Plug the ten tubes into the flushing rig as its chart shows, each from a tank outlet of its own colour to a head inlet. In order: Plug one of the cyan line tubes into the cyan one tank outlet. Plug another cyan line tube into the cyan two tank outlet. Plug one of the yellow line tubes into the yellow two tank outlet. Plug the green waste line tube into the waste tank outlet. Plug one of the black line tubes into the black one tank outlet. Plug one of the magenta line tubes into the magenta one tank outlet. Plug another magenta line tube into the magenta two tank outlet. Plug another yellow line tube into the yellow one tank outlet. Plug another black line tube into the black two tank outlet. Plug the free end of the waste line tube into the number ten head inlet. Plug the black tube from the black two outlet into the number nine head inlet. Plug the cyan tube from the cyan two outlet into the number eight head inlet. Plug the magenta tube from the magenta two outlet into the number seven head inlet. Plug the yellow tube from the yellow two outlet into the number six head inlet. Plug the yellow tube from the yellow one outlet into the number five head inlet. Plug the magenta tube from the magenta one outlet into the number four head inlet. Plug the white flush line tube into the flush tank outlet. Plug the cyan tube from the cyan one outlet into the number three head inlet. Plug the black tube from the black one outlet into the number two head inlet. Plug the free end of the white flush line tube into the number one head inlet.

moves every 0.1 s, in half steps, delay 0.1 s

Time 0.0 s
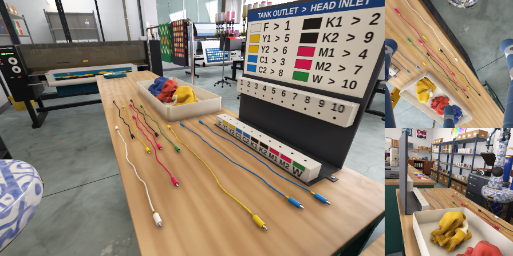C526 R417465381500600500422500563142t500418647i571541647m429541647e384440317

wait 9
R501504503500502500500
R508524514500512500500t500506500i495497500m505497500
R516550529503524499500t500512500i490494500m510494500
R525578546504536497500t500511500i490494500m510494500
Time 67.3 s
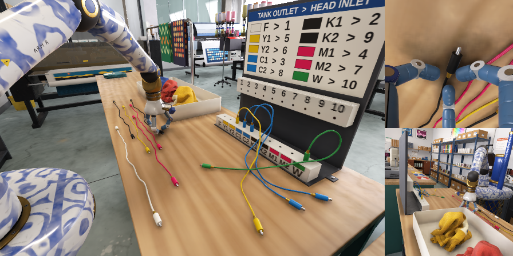C526 R460590431500600505412502453022t500479632i516509631m484509631e439482363

R515498512t500501500i499500500m501500500
R519490510t500499502i504502503m496502503
R515480506
R502462486498500500500
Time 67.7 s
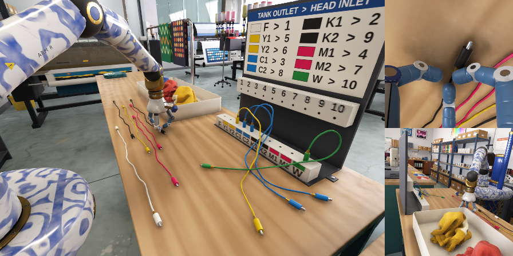C526 R463590434500600505412502453017t500481631i513508631m487508631e441485365

R490444467494502499500
R484448458494502499500
R486466464494502501500e482464482
R492484479
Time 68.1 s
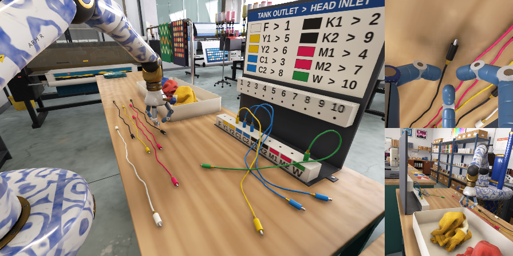C526 R462580429501600502411502454023t500480633i517510633m483510633e439477360

R495494493
R500498498498500500500
hold
R500504502498498500500
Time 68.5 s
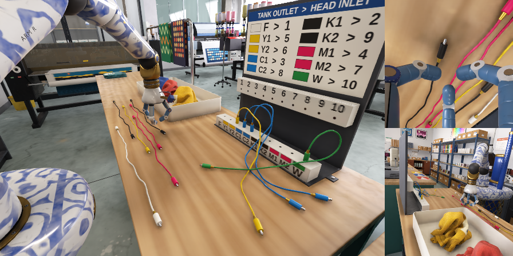C526 R461578426500600500411500455023t500480633i517510633m483510633e437475359

R505522509500484500500
R508542517500472500500
R508552515500474500500
R505552511500482500500
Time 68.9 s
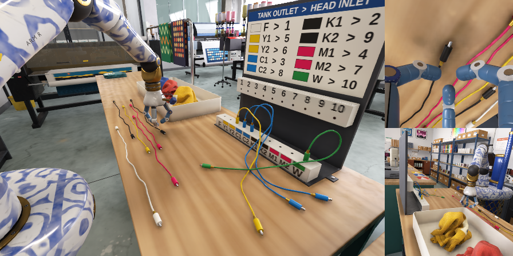C526 R462583428500600500416500445023t500480633i517510633m483510633e439479361

R502540504502490500500
R500526502
R500514500
hold
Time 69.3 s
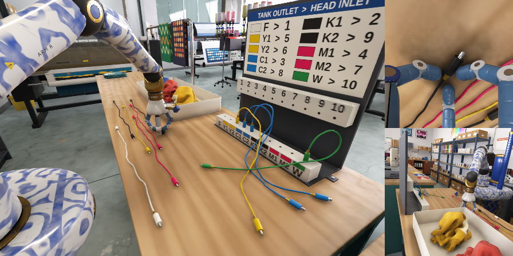C526 R462591429500600500421500438023t500480633i517510633m483510633e441484364

hold
Rt500506500i496498500m504498500
hold
Rt500505500i496498500m504498500
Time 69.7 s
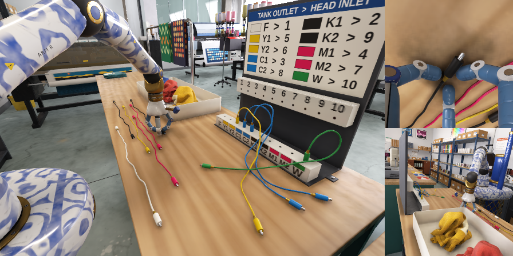C526 R462592430500600500421500438021t500482633i516509632m484509632e441485364

Rt500501500i496497500m504498500
Rt500498500i501500500m504498500
Rm504497500
Rm504497500
